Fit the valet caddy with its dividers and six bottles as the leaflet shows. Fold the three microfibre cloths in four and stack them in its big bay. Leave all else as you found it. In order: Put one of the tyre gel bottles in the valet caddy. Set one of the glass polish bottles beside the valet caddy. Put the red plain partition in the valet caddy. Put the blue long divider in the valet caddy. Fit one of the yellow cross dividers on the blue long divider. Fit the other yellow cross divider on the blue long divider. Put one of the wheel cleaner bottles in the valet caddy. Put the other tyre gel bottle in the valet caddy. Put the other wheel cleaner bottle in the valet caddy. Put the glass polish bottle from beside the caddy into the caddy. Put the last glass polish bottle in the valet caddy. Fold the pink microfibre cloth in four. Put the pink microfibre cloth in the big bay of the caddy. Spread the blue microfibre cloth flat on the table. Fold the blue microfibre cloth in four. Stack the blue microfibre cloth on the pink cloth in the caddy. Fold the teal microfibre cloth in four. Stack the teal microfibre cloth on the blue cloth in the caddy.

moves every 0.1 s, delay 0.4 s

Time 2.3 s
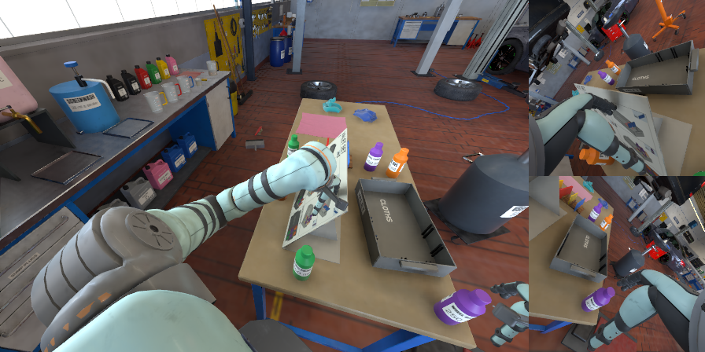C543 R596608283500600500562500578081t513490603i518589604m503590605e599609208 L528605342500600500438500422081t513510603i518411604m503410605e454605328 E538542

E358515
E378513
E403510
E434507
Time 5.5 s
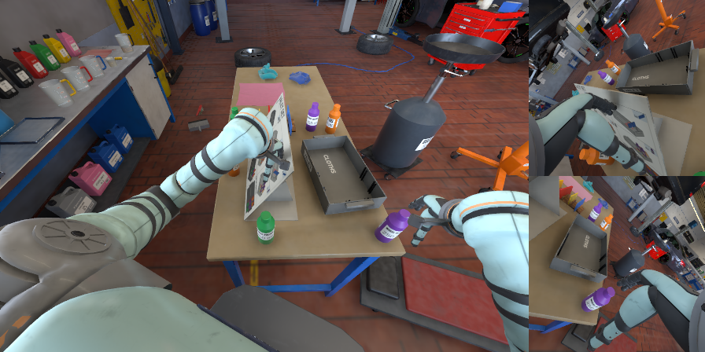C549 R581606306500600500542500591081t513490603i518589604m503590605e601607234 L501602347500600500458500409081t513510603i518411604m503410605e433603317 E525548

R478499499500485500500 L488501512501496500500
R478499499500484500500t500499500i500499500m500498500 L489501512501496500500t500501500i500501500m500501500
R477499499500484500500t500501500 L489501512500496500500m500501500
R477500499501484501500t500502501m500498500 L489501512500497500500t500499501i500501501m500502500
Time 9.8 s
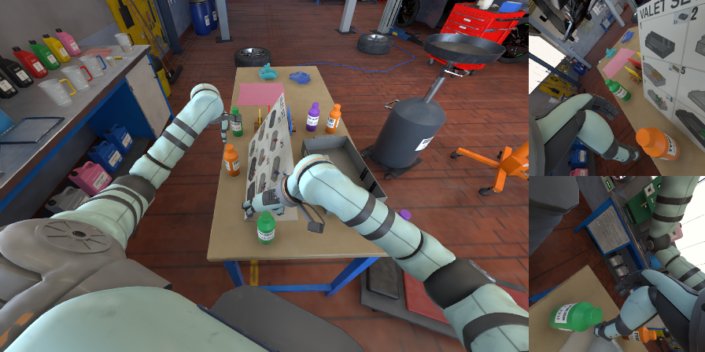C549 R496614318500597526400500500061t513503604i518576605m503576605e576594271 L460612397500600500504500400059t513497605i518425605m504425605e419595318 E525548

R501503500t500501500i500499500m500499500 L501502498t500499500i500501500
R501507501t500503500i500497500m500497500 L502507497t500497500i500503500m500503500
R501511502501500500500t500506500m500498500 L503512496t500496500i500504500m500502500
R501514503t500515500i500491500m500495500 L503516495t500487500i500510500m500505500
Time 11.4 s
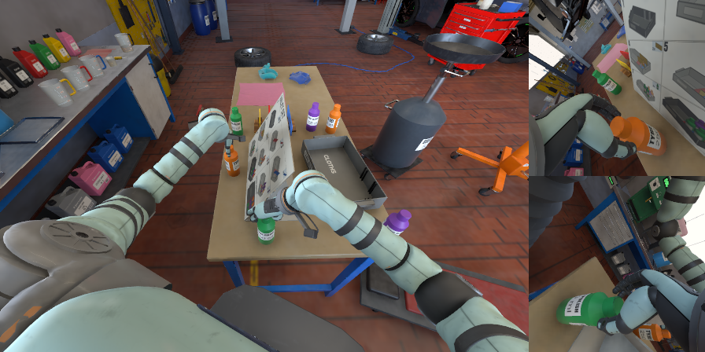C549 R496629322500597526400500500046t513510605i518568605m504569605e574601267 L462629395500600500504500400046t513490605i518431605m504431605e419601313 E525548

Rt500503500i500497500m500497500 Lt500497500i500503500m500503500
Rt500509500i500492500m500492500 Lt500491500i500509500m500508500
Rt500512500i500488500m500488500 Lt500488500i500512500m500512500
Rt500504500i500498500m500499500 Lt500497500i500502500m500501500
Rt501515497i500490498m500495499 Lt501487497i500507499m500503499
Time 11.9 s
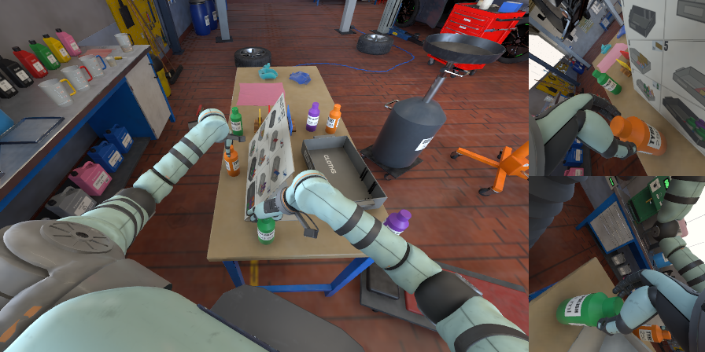C549 R496629322500597526400500499046t513510605i518568605m504569605e574600267 L462629395500600500504500400046t513490605i518431605m504431605e419601313 E525548

Rt503527490i500483494m500491496 Lt502475491i499514495m500506497
Rt504535484i499477491m500487495 Lt504467485i499522492m500511496
Ri499478491 Lt504471487i499522492
Rt503532485i499476491m501487496 Lt504469486i500526491m500511497
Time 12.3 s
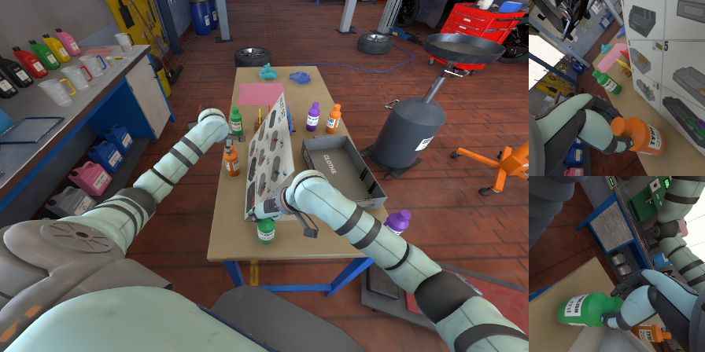C549 R496629322500597526400500499030t513518605i518560605m504561605e574600267 L462629395500600500504500400030t513481605i518439605m504439605e419601313 E525548

Rm501487496 Lm500512497
Rt503529487i499478492m501488496 Li499525491m501511497
Rt503526489i498482494m500490497 Lt505472487i495521492m501507497
Rt502521492i498486495m500492497 Lt506478491i494516494m501505498
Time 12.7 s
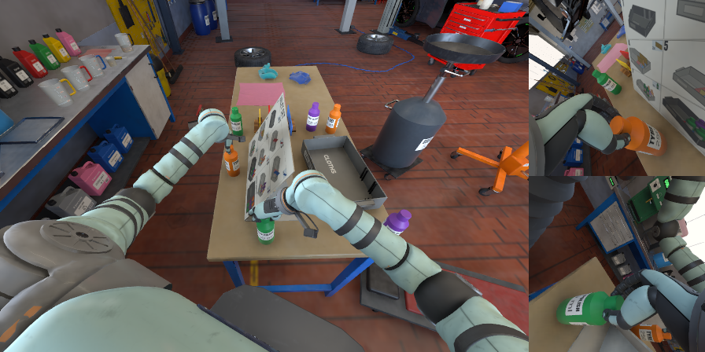C549 R496629321500597526400500499021t513524603i517557605m503559604e574601267 L462629395500600500504500400022t513475603i517440605m503442604e419601313 E525548

Rt502517494i499488496m500493498 Lt506485495i495512496m500502499
Rt501514495i500490497m500494498 Lt506491498i496509498m500501500
Rt502517495i500488497 Lt505488497i497512497m501502500
Rt503528488i499481493m500490496 Lt504480493i497518495m501505499
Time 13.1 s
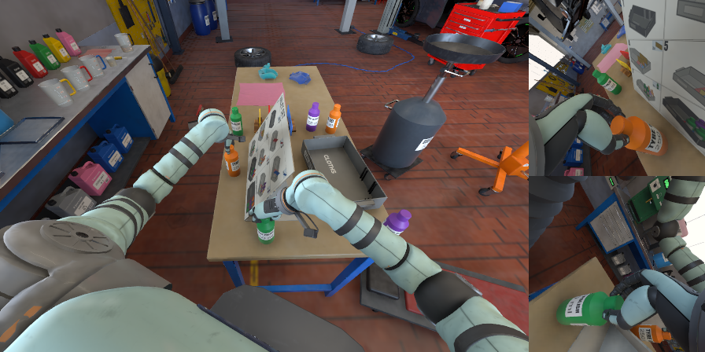C549 R496629322500597526400500499022t513524604i518557605m504559605e574600267 L462629395500600500504500400020t510475603i522442605m503444604e419601313 E525548

Rt504534484i499478491m501488496 Lt503477492i498519494
Rt504536483i498476490m501486495 Lt503477491m501505498
hold
Rt505534483i494481492m500484494
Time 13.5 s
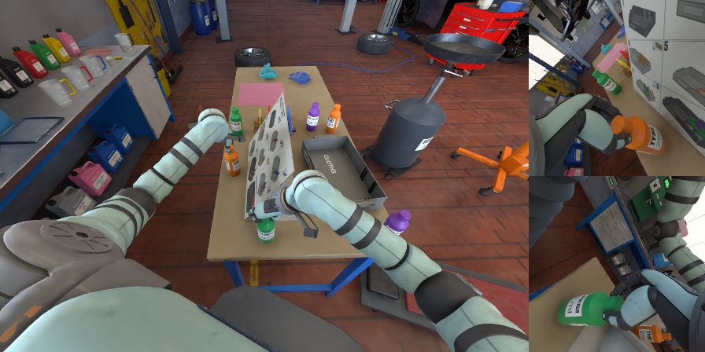C549 R496629322500597526400500499022t513523604i518557605m503558605e573600267 L462629395500600500504500400022t514476604i519440605m503443604e419601313 E525548

Rt506533483i492487495m501478492 Lt502478491
Rt508532483i493487494m502476490
Rt509530484i496485493m503473489
Rt503520491i498496498m502481494 Lt502480492
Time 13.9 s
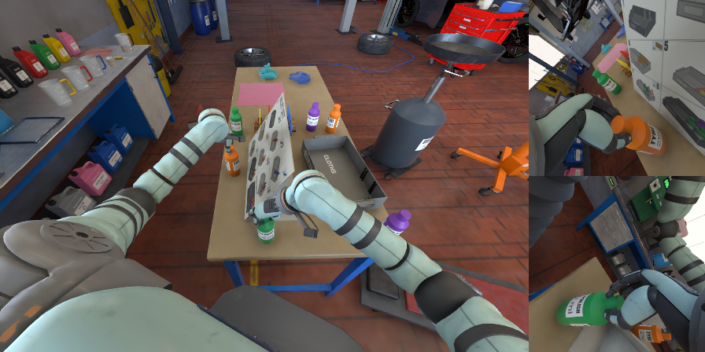C549 R496629322500597526400500499015t511527603i525546602m503561606e574601267 L462629395500600500504500400021t514476604i518441605m503444604e419601313 E525548

Rt500507497i499500500m501492498 Lt501483494i499516495m501503499
Rt499499500i501502501m501501500 Lt501484495i499515495m501502499
Ri501503501m500501500 Lt501486496i498514496
Rt500498500i501503501m500501500 Lt501487496i498513496
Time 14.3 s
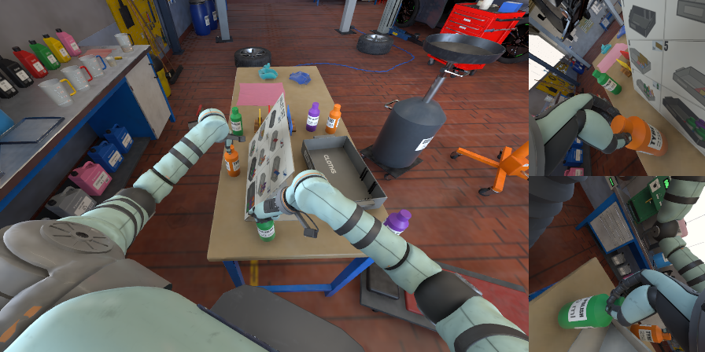C549 R496629322500597526400500499006t514533602i519540600m502563607e574600267 L462629396500600500504500400021t514476604i518441605m503444604e419601314 E525548

Rt500498500i501504501m500502500 Li498512497m501502500
Rt500492501i502510502m500505499 Lt501485496
Rt499482502i501518503m501508498 Lt501482494i500514496m500504499
Rt499476501i501521503m502508498 Lt502481494i500515496
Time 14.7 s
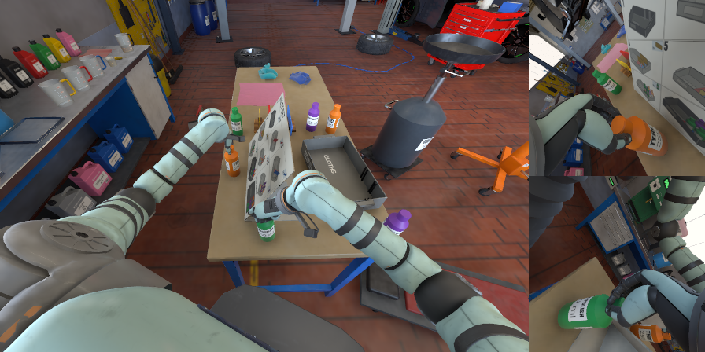C549 R496629322500597526400500499010t513531602i519542601m501565607e574600267 L462629395500600500504500400022t513477604i518441605m503443604e419601314 E525548

Rt499477500i499517502m502503499
Rt500489500i497510501m501499500
Rt500500501m500496500
Rt500505501i498502500
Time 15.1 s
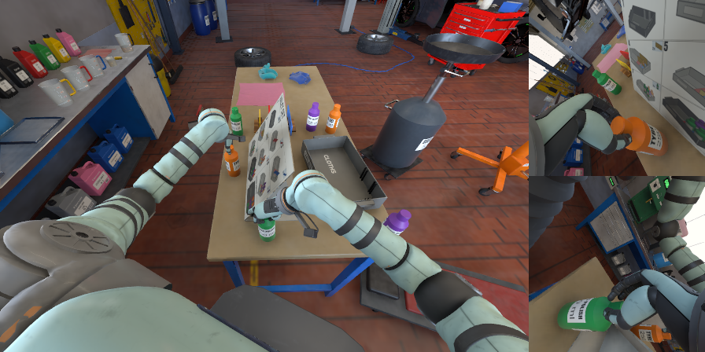C549 R496629322500597526400500499025t513523603i521551603m502570606e573600267 L462629395500600500504500400022t513477604i517441605m504443605e419601313 E525548

Lt501482495
hold
hold
Lt501483495i499514496
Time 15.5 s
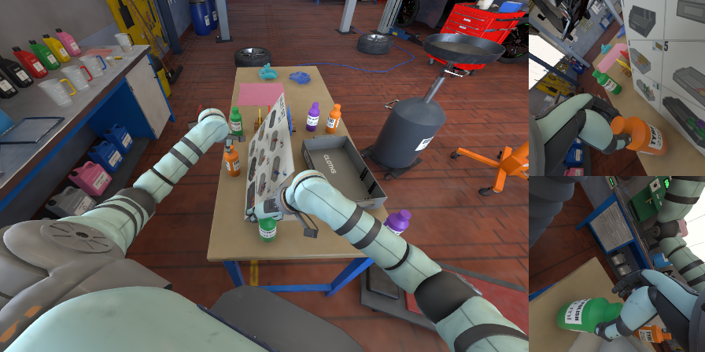C549 R496629322500597526400500499052t513505604i518568606m503571606e573600267 L462629395500600500504500400022t513477604i518441605m503443605e419601313 E525548

hold
Lt502485495i499513496m501503499
hold
Li499512497
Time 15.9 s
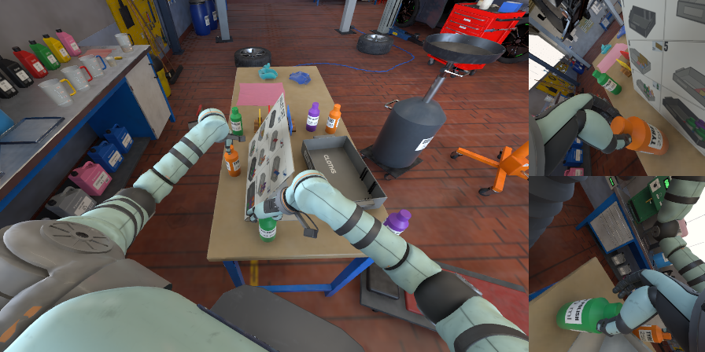C549 R496629322500597526400500499049t512508605i518569605m503570605e573601267 L462629396500600500504500400022t513477604i518441605m503443605e419601314 E525548

Lt501484495i499513497
Lt501482494i499514496m500504498
hold
hold
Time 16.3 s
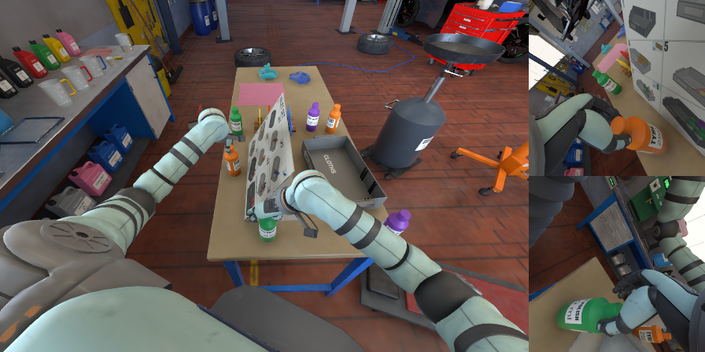C549 R496629322500597526400500499049t512509605i518569605m503570605e573601267 L462629396500600500504500400022t513477604i517441605m504443605e419601314 E525548

R503498502i500499500 Lt502482494m500504499
R504498505500501500500t501509499i500494499m500497499
R503498503t500501500i500498500m500498500
R501499500t500508500i500495500m500496500
Rt500498500i500502500m500499500
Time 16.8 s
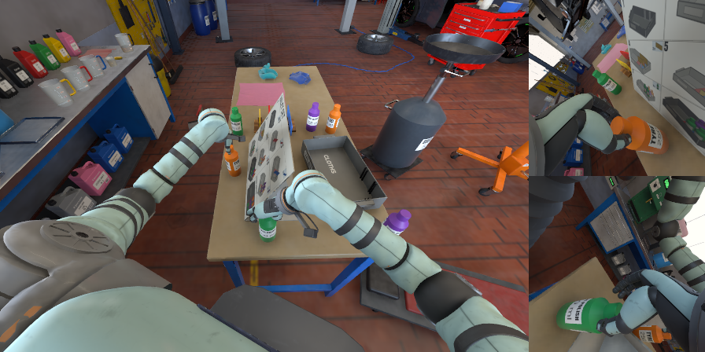C549 R496629322500597526400500499049t512509605i518569605m503570605e574600267 L462629396500600500504500400022t513477604i517441605m504443604e419601314 E525548

Ri500502500
Rt500502500i500497500m500497500
Rt500509500i500490500m500492500
Rt500503500i500498500m500499500
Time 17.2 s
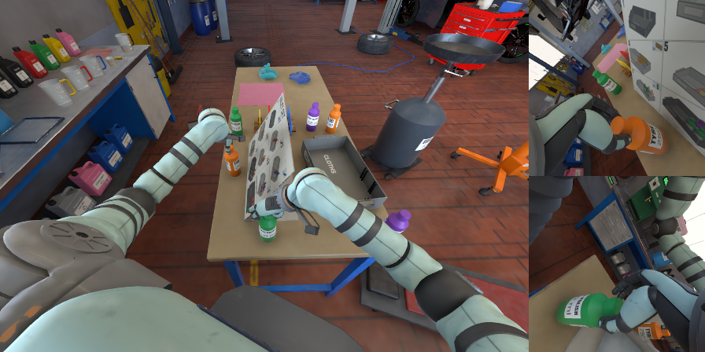C549 R497629323500597526400500500039t513514605i518565605m503567605e574600267 L462629395500600500504500400022t513477604i517441605m503443604e419601313 E525548

Rt501516497i500491498m500495499
Rt500499500i500497500m500496500 Lt501483495
hold
Ri500503501m500499501
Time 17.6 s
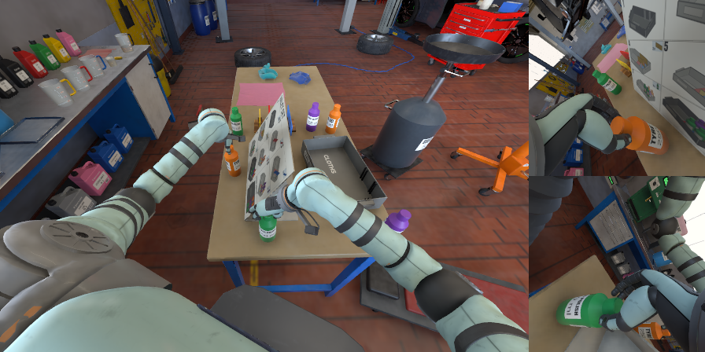C549 R497629323500597526400500500032t513517605i518560605m503562605e574600267 L462629396500600500504500400022t513477604i517441605m503443604e419601314 E525548

Rt501515496i499493498m500497499
Rt503531490i499484495m501493497
Rt504538483i499477491m501489495
Rt503533484m501488495
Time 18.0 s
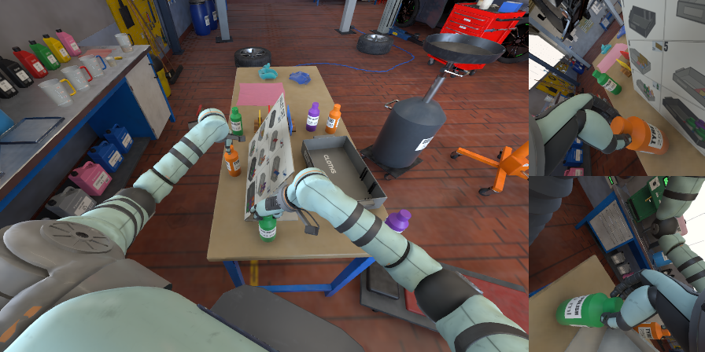C549 R497629323500597526400500500028t513518605i518557605m503558605e573600267 L462629396500600500504500400022t513477604i517441605m503443604e419601314 E525548

Rt503532485i500477491m500486495
Rt503530487i500479492m500487496
Rt502527489i498481493m500488496 Lt500484495i500513496
Rt502521492i495490497m501491497
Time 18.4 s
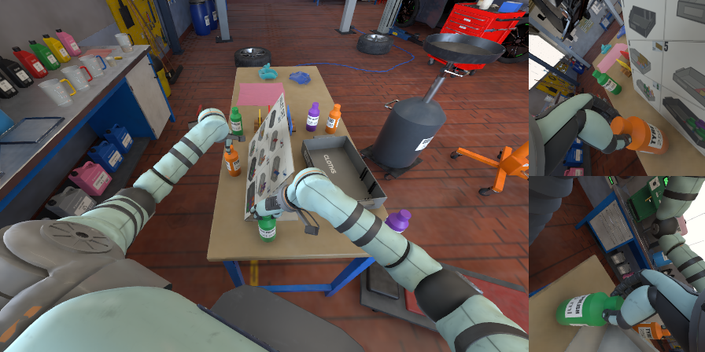C549 R497629323500597526400500500021t514524604i517557605m504559605e573600267 L462629396500600500504500400022t513477604i517441605m503443604e419601314 E525548

Rt502515495i497494498m501494497
Rt502508498i499498499m501496498
Rt501503500i499499500m501497499 Lt502483495i500514496
Ri499499500m501495499
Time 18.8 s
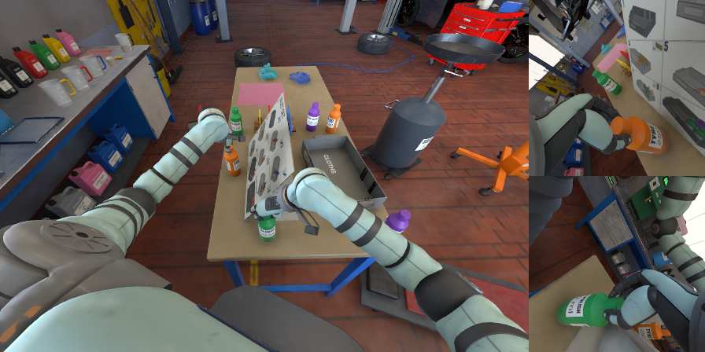C549 R497629323500597526400500500019t512525604i519553604m502559605e573600267 L462629396500600500504500400022t512477604i517441605m503443604e419601314 E525548

Rt500504499i500498500m501496499
Rt500502499i500499499m500499499
Rt500501500i501500500m500501500
Rt500500499i500501500m500502500 Lt502481494i499515496
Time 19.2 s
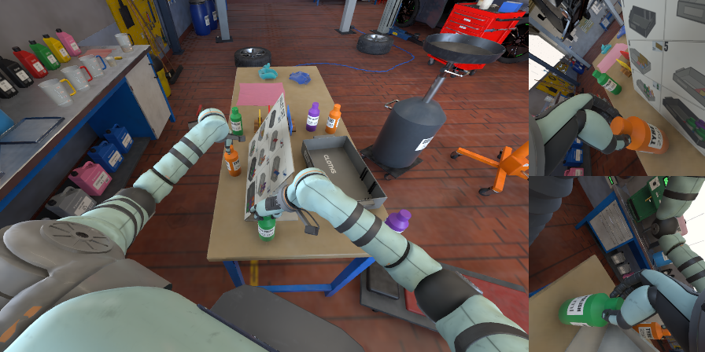C549 R497629323500597526400500500022t513523604i518555605m503559605e573600267 L462629396500600500504500400022t512477604i518442605m503443604e419601314 E525548

Rt500499500i500502500m500502500 Lt503479492i499516495m500505498
Rt500498500i500503500m500502500 Lt503477492i499517495m500506498
Rt500494500i500506500m500505500
Rt500493500i499508500 Lt503478492
Rm500502500 Lt503477491i499518494m501506498
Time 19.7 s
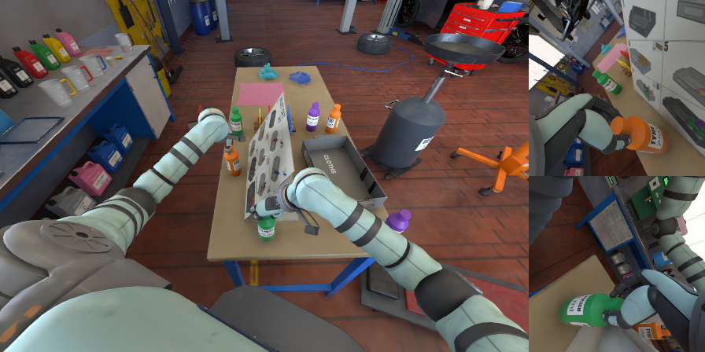C549 R497629323500597526400500500024t513522604i518556605m503561605e573600267 L462629396500600500504500400022t512477604i518442605m503443604e419601314 E525548

Ri500503500m501499500 Lt503479492i499517494
R501498501
R501498502
R500499502500500501500
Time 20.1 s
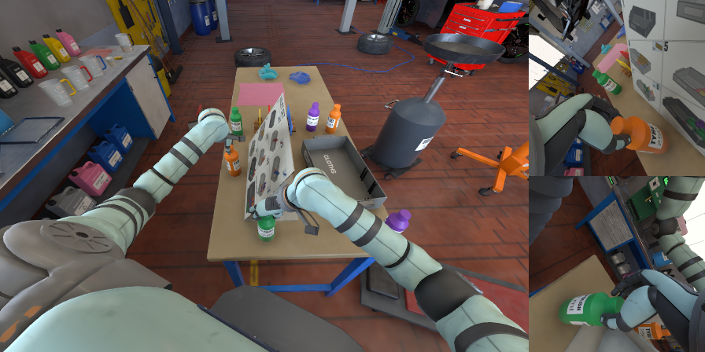C549 R497629323500597526400500500036t513517604i518563605m503566605e573600267 L462629396500600500504500400022t512477604i518441605m503443604e419601314 E525548

R500499502t500499500
hold
hold
hold
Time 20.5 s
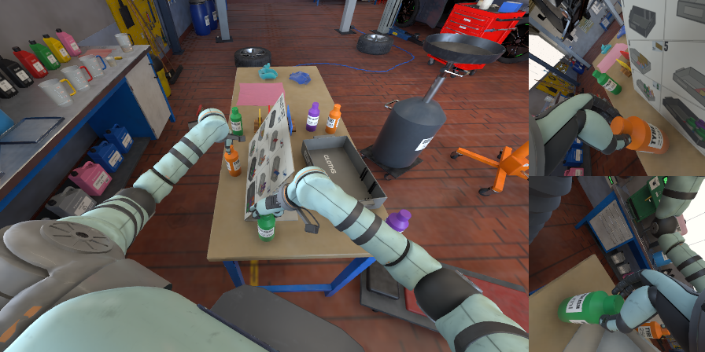C549 R497629325500597526400500500037t513515604i518565605m504564605e573600268 L462629396500600500504500400022t513477604i518442605m504443604e419601313 E525548

Rt500505500i500495500m500495500
Ri500490500
Ri500496500m500495500
Rt500503500i500501500m500495500
Rt500503500m500496500
Rt500503500
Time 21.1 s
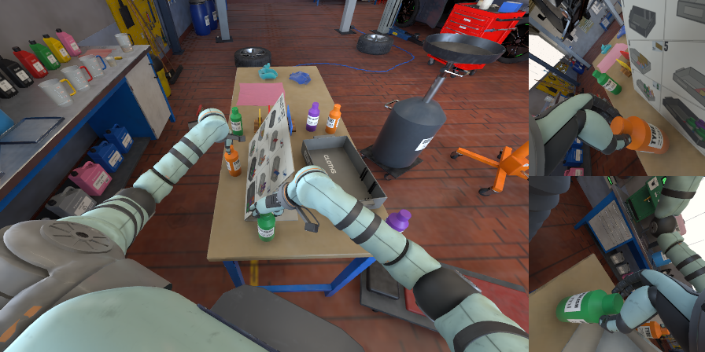C549 R497629325499597526400499500036t513515604i518564605m504564605e573600268 L462629395500600500504500400022t513477604i518442605m504443604e419601313 E525548

Rt499503500m500500499
Rt500505499i499496500m500497499
Rt501514496i499490498m500493498
Rt501515496i499489498m500492498
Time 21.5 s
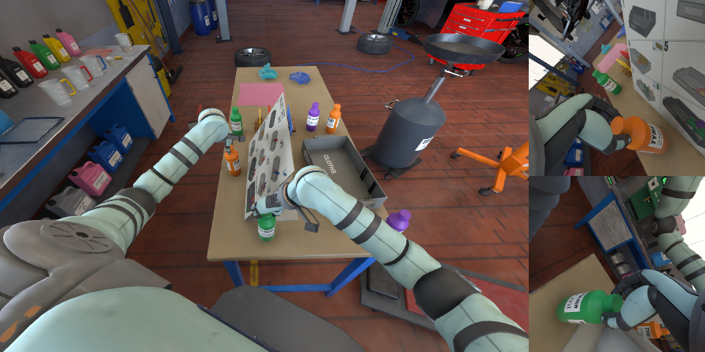C549 R497629325499597526400499500027t513520604i518561605m504558606e573600268 L462629396500600500504500400022t513477604i518442605m504443604e419601314 E525548

Rt501518494i500488497m500491497
Rt502521493i500486496m500491497
Rt502523492i500485496
Rt502523492i499484495m501489496
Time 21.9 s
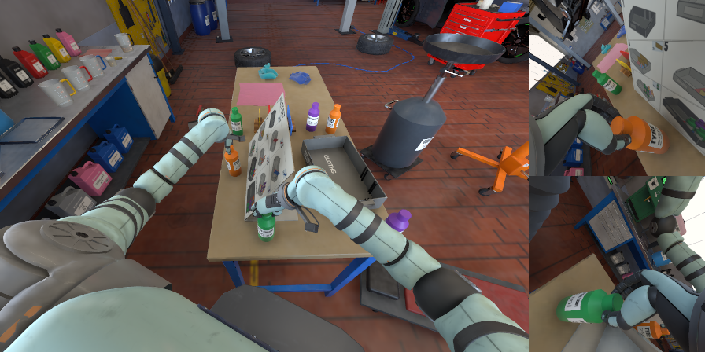C549 R497629325499597526400499500024t513522604i518560605m504557605e573600268 L462629396500600500504500400022t513477604i518442605m504443604e419601314 E525548

Rt502522492
Rt501521493i499486496m501490497
Rt501520494i499488497m500491497
Rt501518494m500492497
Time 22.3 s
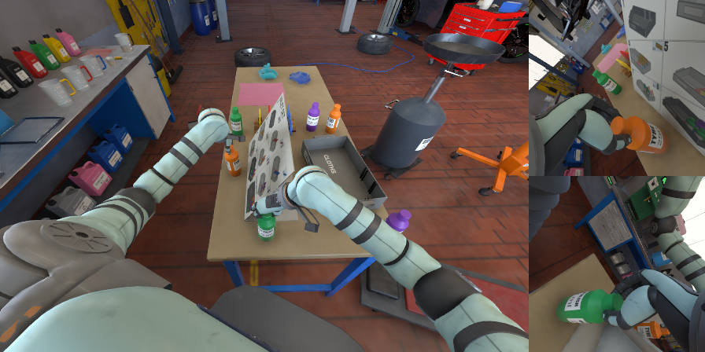C549 R497629325499597526400499500022t513523604i518559605m503556605e573600268 L462629395500600500504500400022t513477604i518442605m504443604e419601313 E525548

Rt501517495i500490497
R501497499t501514496i500491498m501493498 L500497499
R501494498t500513496 L500494498
R500490497i500492498m501494498 L500490498
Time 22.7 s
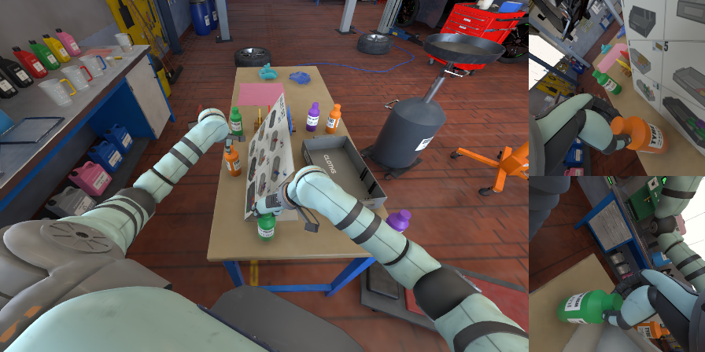C549 R497629325499597526400499500022t513522604i518558605m503556605e573600268 L462629395500600500504500400022t513477604i518442605m504443604e419601313 E525548

R500487496t500515496i500491498m500493497e500497502 L500486498t503478492
R500485495i499490497e500497503 L500483497
R500483495t500517495i499489497m500492497 L500482497
R501485495t501518494 L500485497
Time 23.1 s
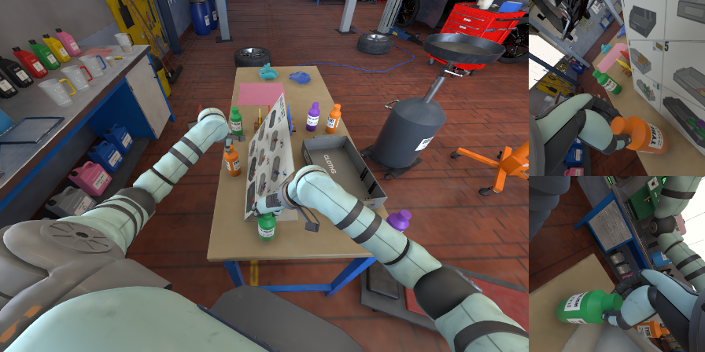C549 R497628325499597526400499500023t513522604i518558605m503556606e574599268 L461628395500600500504500400022t513477604i517442605m504443604e419600313 E525548

R501490496t501519494 L500489498
R501494498 L500493499
Ri499489497
hold
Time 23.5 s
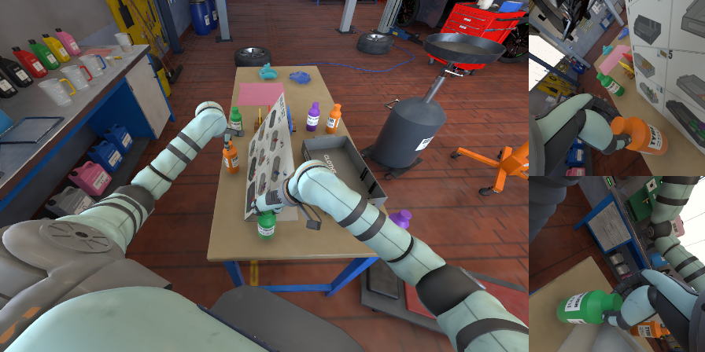C549 R497622323499597526400499500022t513522604i518558605m503555605e575597269 L461622395500600500504500400022t513477604i517442605m504443604e418599315 E525548

Lt503479493i499516495m500505498
hold
hold
R503491494 L500493497
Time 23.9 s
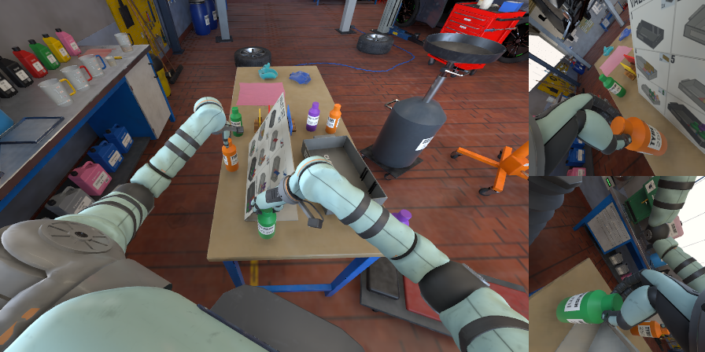C549 R497620323499597526400499500022t513522604i518558605m503555605e575596270 L461620395500600500504500400022t513477604i517442605m504443604e418598315 E525548

R505484490t500518494e512489504 L500489497
R508479488e518482506 L500486497
R512477486500502500500e519483503 L500483496
R516477484500505500500 L500482496
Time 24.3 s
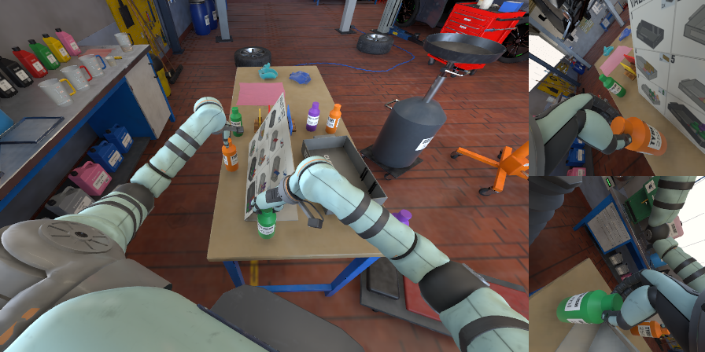C549 R497620323499597526400499500022t513522604i517558605m503555605e575596270 L461620395500600500504500400022t513477604i517442605m503443604e418598315 E525548

R519479484500508500500 L500482496
R521482485499511500500 L500482494
R523484486499513500500 L500482493500501500500
R523485487500513500500 L501483492500502500500
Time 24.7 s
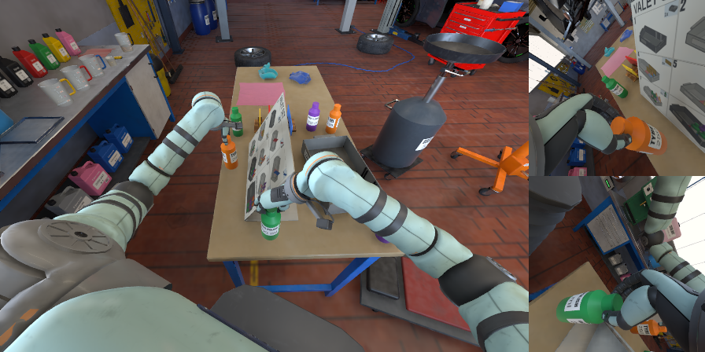C549 R502612318500596526400500502022t513522604i517558605m503555606e584590270 L461615394500600500504500400022t513477604i517442605m503444604e418597316 E525548

R523485487500512500500 L502484490500502500500
R523486488500512499500e518493490 L503486488500503500500
R523487489500513499500 L503488486500504500500
R523489491499513500500 L504490485500504500500
